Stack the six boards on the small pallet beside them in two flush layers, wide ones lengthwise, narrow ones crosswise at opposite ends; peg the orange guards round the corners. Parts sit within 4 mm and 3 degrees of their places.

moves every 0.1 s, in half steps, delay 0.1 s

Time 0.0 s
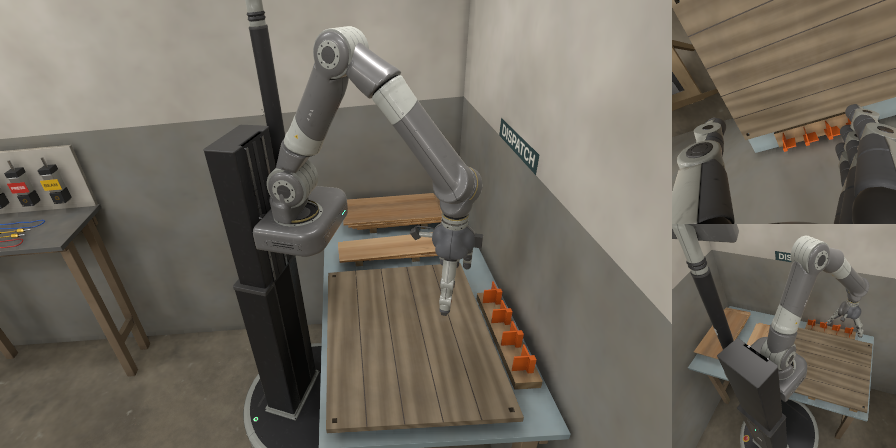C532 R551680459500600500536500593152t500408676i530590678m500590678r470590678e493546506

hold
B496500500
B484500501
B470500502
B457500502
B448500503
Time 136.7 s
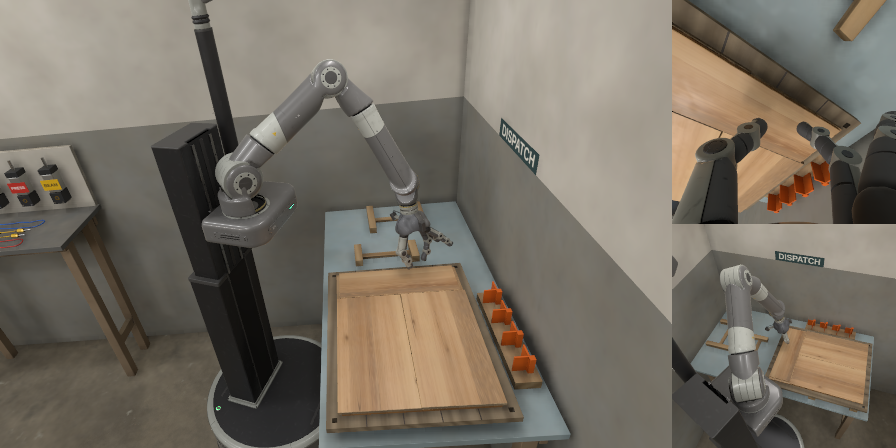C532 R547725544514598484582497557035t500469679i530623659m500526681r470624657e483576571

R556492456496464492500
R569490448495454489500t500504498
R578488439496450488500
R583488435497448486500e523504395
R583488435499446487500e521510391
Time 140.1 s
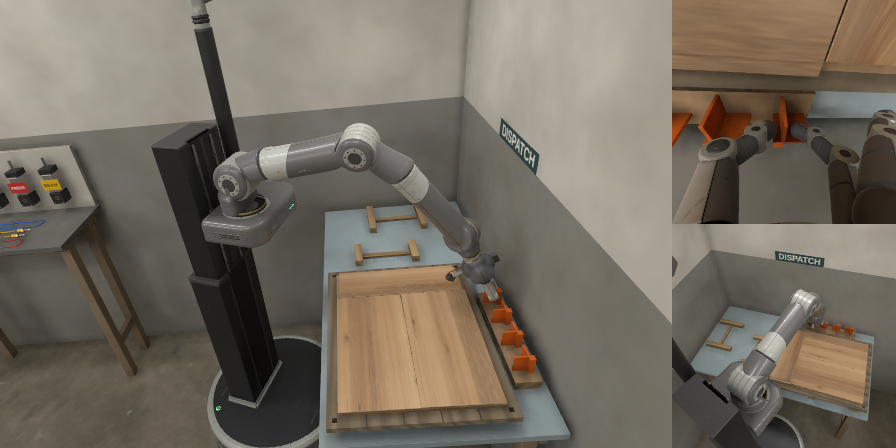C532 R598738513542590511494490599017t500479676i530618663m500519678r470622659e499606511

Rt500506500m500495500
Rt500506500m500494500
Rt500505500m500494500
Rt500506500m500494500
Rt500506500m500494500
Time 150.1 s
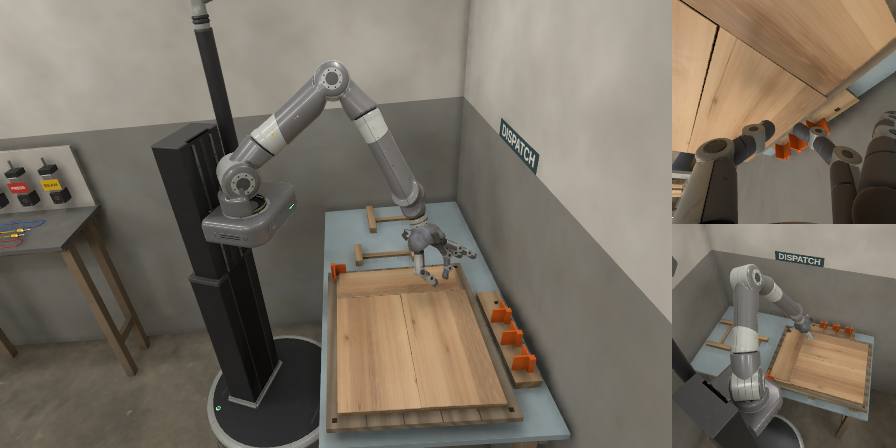C532 R558717508533590471578492562024t500476676i530622659m500523678r470625657e486575557

R552502466501454498500
R553502468503454499500
R554502467503456499500
R556502463504454498500e499518371
R559502463504450498500e496530374
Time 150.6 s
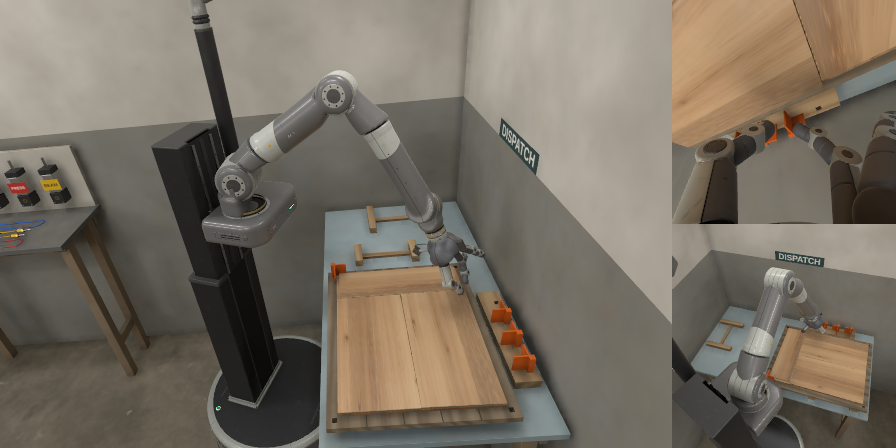C532 R573718499541590488546491589024t500476676i530622659m500523678r470625657e488576526

R566502463504444498500e496544371
R567504459503446499500e494556377
R563506461503450499500e497568391
R549516468501460498500e501568421
R532528478502474497500e504560447
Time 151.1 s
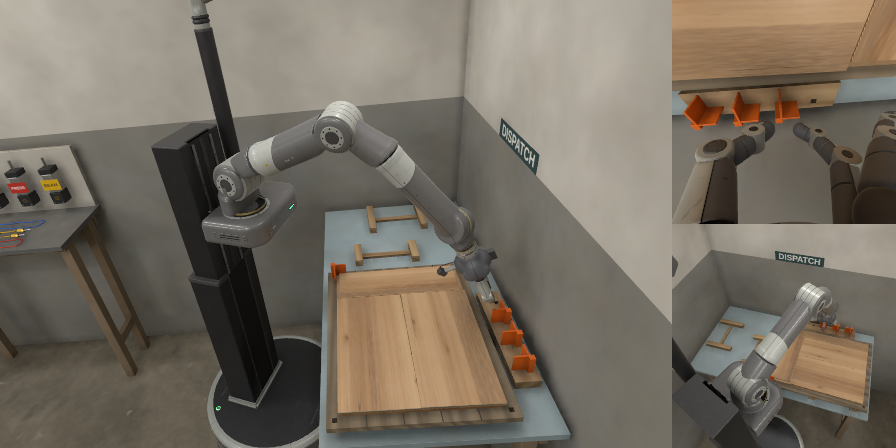C532 R590720489542591508500491600024t500476676i530622659m500523678r470625657e488591499

R516530491502486497500
R504524498501496498500
R499514502
hold
hold
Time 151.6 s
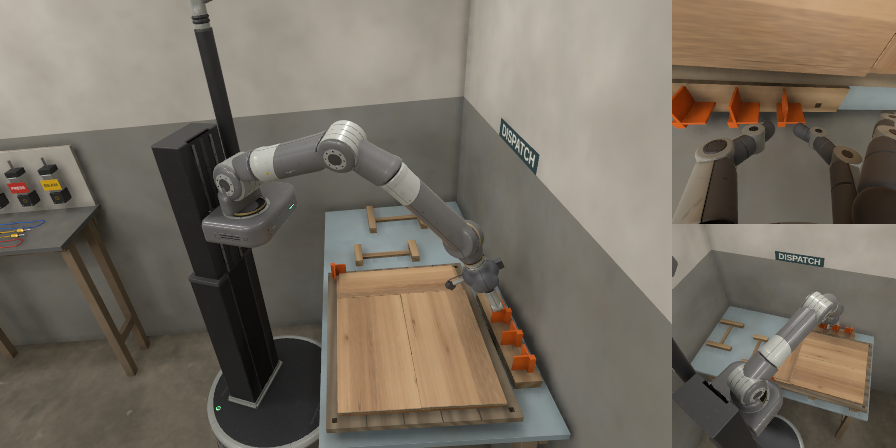C532 R592725488542590512494490599024t500476676i530622659m500523678r470625657e489598495

hold
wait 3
R502508501t500502500i500502498m500496499
R508518503t500509497i500499500m500485495r500496504
R514532507t500503499i500502498m500494498r500499500
R519542508t500511496i500500499m500485494r500496503
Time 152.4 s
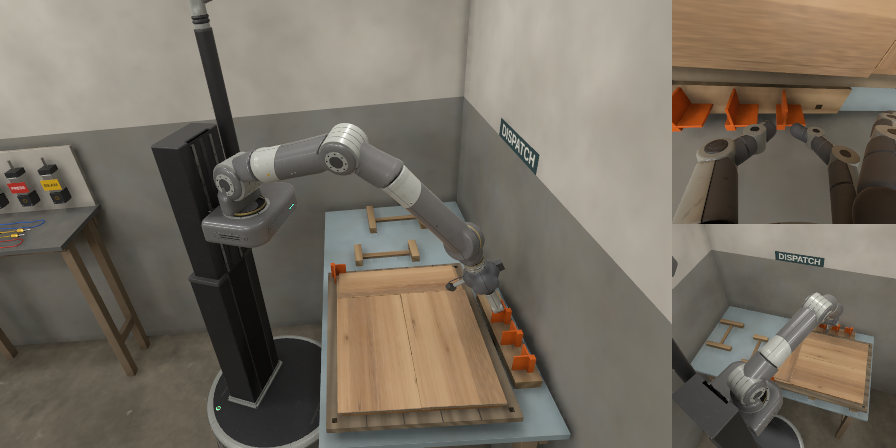C532 R593729489542590512494490599010t500480674i530619662m500513675r470622659e491602495

R519544508t500498502i500503497m500506503r500502498
R518538505i500503497
R514528505i500507494
R509520504
Rt500499500
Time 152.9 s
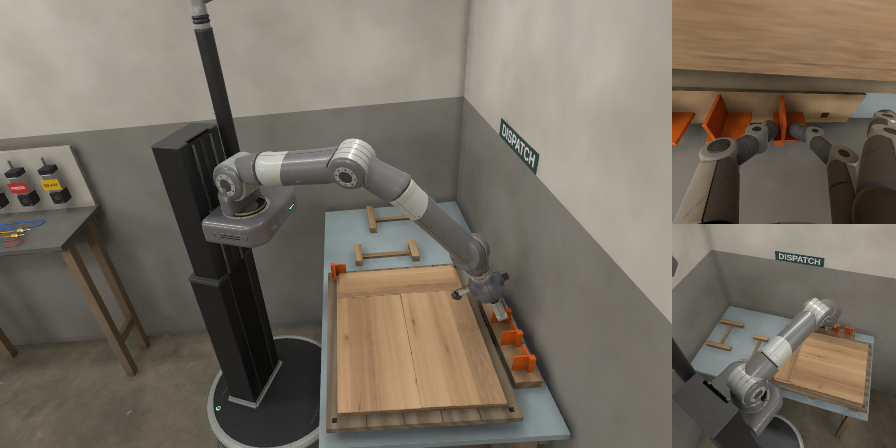C532 R598738491542590512494490599016t500479676i530620661m500519678r470624657e495612497

Ri500505496
hold
hold
Rt500504500m500496500
Rt500505500m500495500
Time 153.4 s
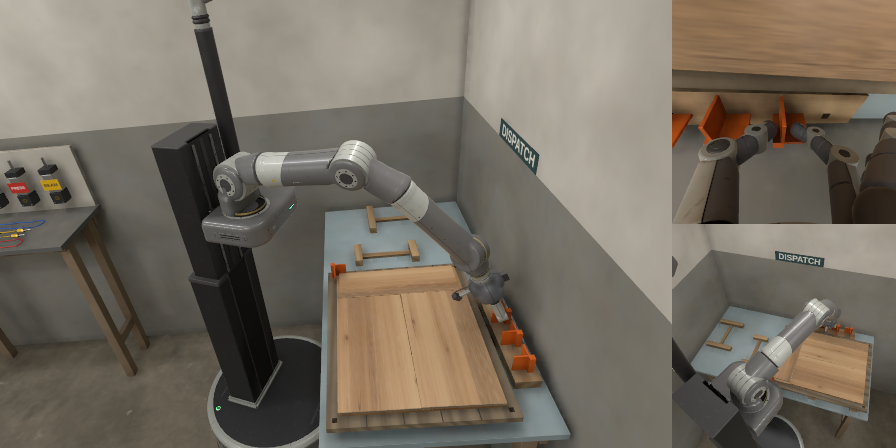C532 R598738491542590512494490599016t500479676i530625657m500518678r470624657e495612497

Rm500495500
Rt500505500m500495500
Rt500505500m500495500
Rt500505500m500495500
Rt500505500m500494500
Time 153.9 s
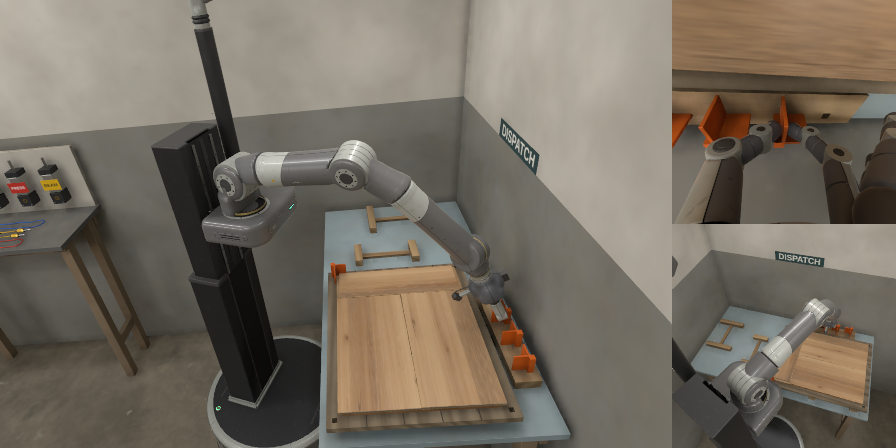C532 R598738491542590511494490599002t500486676i530625657m500512679r470624657e495612497

Rt500505498i500498501m500491496r500499501
Rt500515492i500494505m500475486r500494505
Rt500524486i500493506m500462475r500493506
Rt500527484i500492506m500460473r500492506
Rt500527485i500492506m500460474r500492506
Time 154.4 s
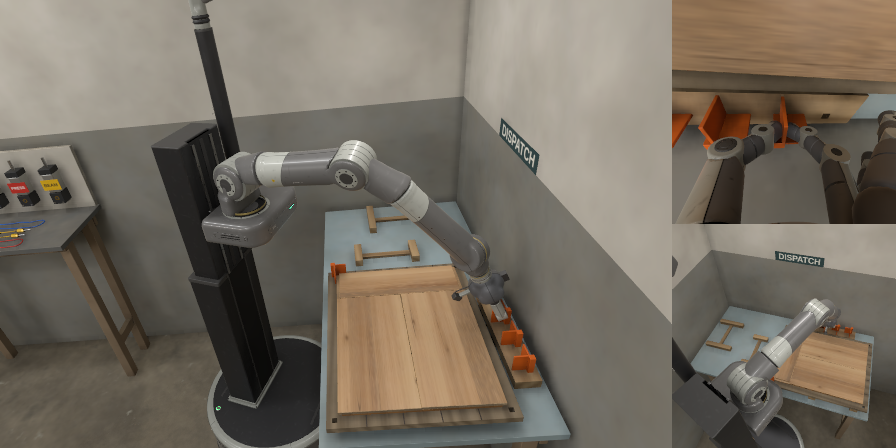C532 R598738491542590511494490599000t500488675i530618662m500509677r470618663e495612497

Ri500492506r500492506
Ri500492505r500492505
Ri500492505r500492505
Ri500492505r500492505
R500490500i500492505r500492505
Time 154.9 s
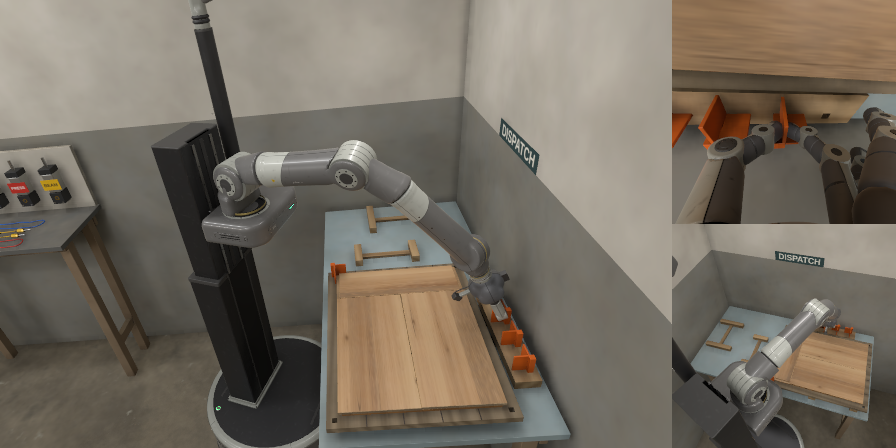C532 R598738491542590511494490599000t500488675i530606670m500509677r470606670e495612497

R500478500i500492505r500492505
R500460500i500492504r500493503
R498444499
R498422496
R493412486i500497501r500498501
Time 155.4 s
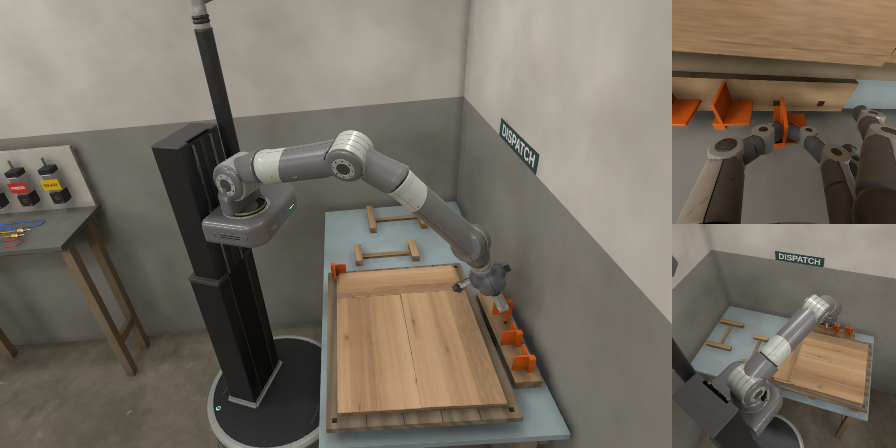C532 R598723490542590511494490599000t500488675i530596676m500509677r470597675e492602497

R476428447502498501500
R455456409502498504500e462474452
R446482384504500505500e458494440
R442496378e460508434
R441502380503500502500e459514436
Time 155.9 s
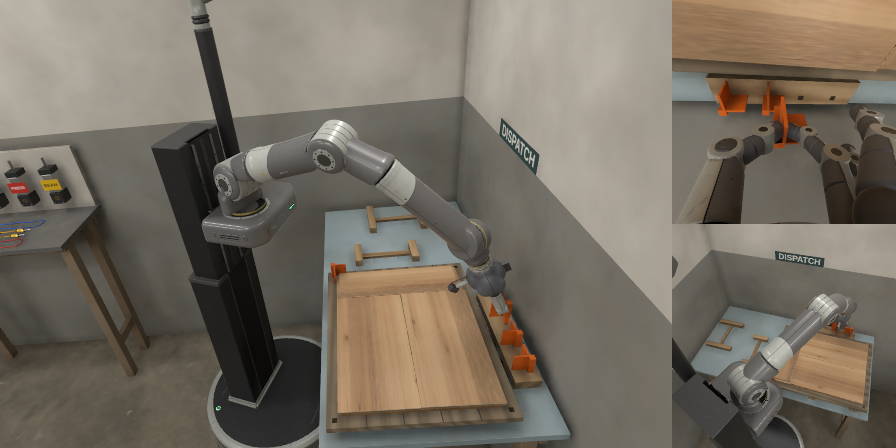C532 R586715466540591513494488599000t500488675i530594676m500509677r470595676e482595485

R443500381503500502500
R444500380503500502500
R443500381
R444502387503502502500
R448500395
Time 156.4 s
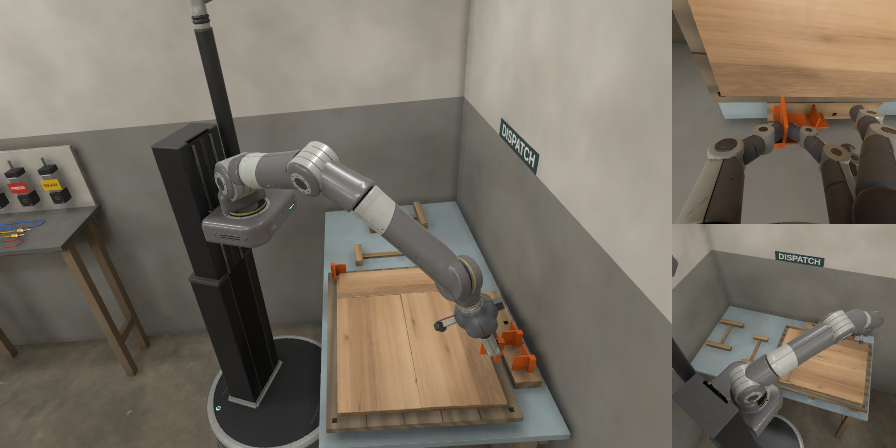C532 R570715434538591516495485599000t500488675i530594676m500509677r470595676e471603469

R459500411501500503500
R467500431
R480500455
R488500472
R493500488
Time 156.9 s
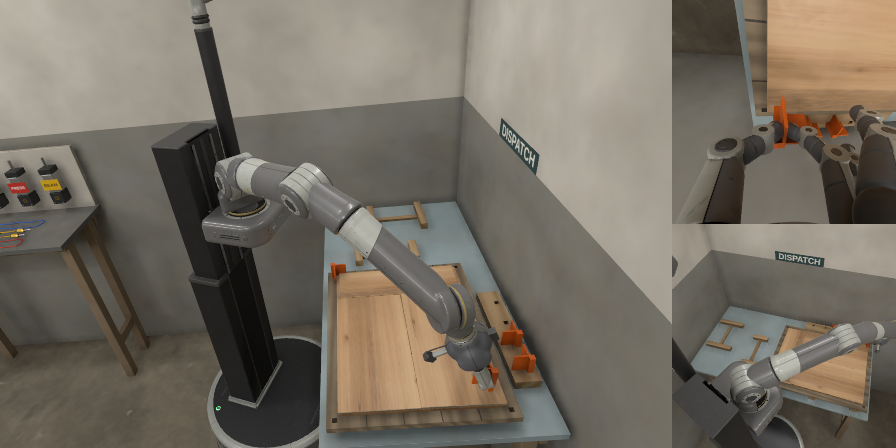C532 R562715417537591516495485599000t500488675i530594676m500509677r470595676e468610463

hold
hold
hold
hold
R502498501
hold
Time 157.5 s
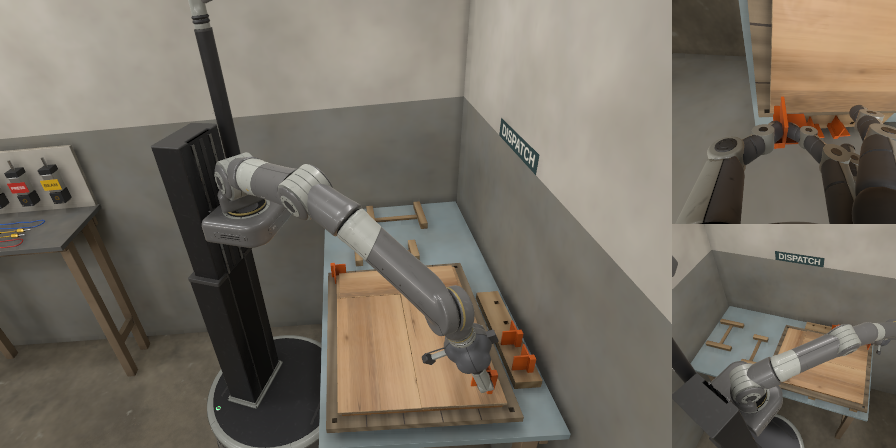C532 R562715417537591516495485599000t500488675i530594676m500509677r470595676e467610463

R502500501
hold
hold
hold
B505500500
B517500500
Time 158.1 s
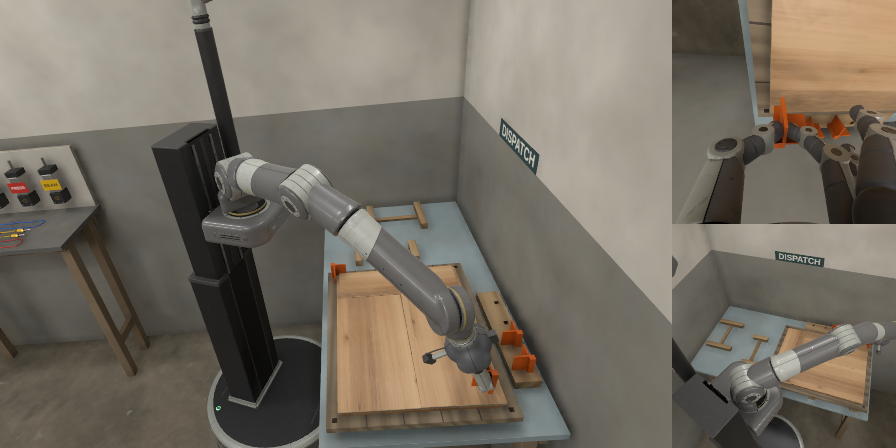C532 R562715417537591516495485599000t500488675i530594676m500509677r470595676e468610463

R503500499502500501500 B530500500
R506504499 B536500500
B531500500
B516500500
hold
